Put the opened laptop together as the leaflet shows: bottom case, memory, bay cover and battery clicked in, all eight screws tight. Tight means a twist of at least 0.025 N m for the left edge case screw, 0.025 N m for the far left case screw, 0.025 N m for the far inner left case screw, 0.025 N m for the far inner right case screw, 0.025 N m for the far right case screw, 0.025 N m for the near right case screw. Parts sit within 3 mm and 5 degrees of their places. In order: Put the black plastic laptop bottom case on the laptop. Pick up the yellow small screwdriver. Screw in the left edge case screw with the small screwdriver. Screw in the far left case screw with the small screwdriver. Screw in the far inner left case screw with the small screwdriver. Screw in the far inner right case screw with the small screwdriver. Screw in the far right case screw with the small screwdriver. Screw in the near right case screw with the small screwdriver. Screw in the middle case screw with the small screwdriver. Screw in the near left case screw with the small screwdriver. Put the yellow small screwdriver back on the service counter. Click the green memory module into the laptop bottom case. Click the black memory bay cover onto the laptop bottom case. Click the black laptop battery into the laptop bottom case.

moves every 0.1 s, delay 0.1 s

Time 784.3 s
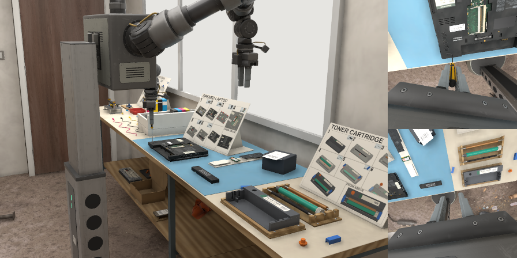C514 R546560650500600500548500412030e541470592 L441631797500600500518500402014e394529819

L501500499500439500500
L501500499500439500500
L501500499500438500500
L501500500500439500500
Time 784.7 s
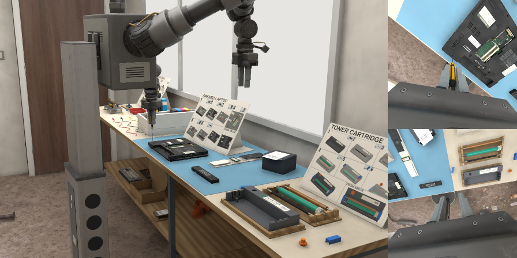C514 R546560650500600500548500412030e541470592 L441632796500600500587500450014e394530819

L501500500500439500500
L501500500500439500500
L501500500500439500500e502500500
L502500500500439500500
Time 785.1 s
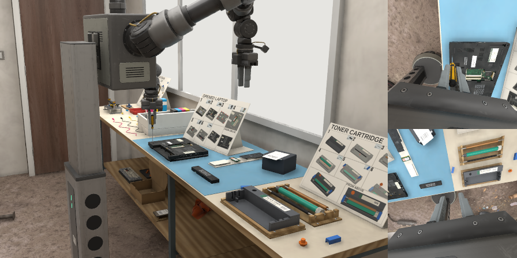C514 R546560650500600500548500412030e541470592 L441632796500600500594500533014e393532819

L502500501500439500500
L500500502499438500500
L501500501500438500500
L500500501500438500500
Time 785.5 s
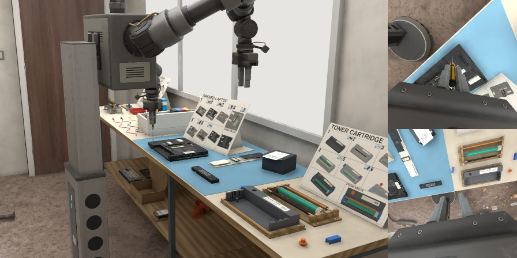C514 R546560650500600500548500412030e541470592 L442632797500600500536500593014e393533818

L500501501500439500500e499501500
L500501501500442500500
L500502500500463500500
L500502500500485500500
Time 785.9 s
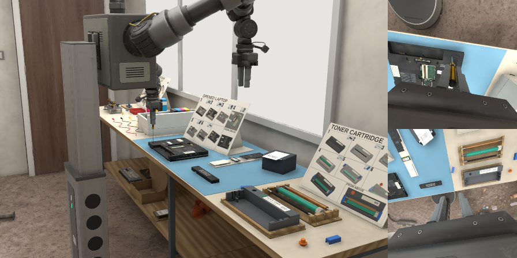C514 R546560650500600500548500412030e541470592 L442632797500600500457500590014e393534818

hold
L500501500
hold
hold
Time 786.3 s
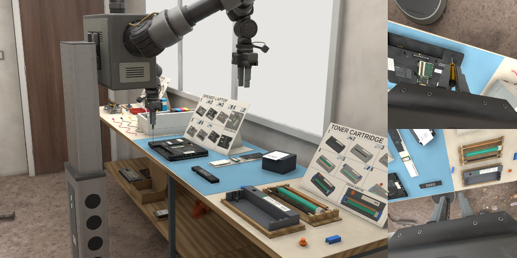C514 R546560650500600500548500412030e541470592 L442632797500600500452500588014e393534818

hold
L500502500
L500502500500504500500
L500502500500510500500
L500503500500520500500
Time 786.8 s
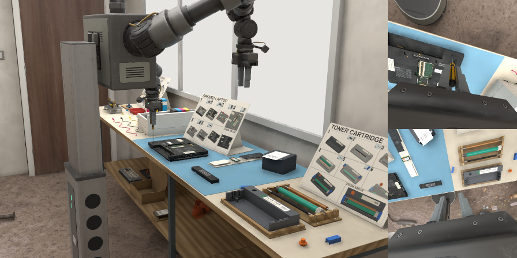C514 R546560650500600500548500412030e541470592 L442632797500600500453500588014e393534818

L500503499500530500500
L500503499500539500500
L500502500499547500500
L500502500499552500500
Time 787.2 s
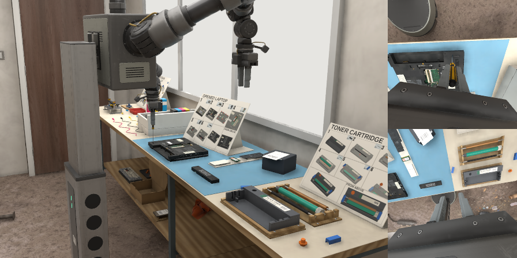C514 R546560650500600500548500412030e541470592 L442632797500600501489499599014e394534818

L500503498500554500500
L499503498500555499500
L499503498500554500500
L499502499499554500500
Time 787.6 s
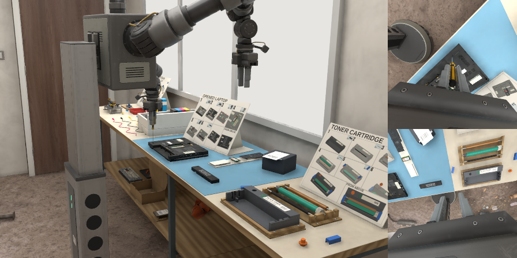C514 R546560650500600500548500412030e541470592 L442632796500600501558500581014e394534818

L499502499499554500500
L499503499499554500500
L499503499499554500500
L499502500499555500500
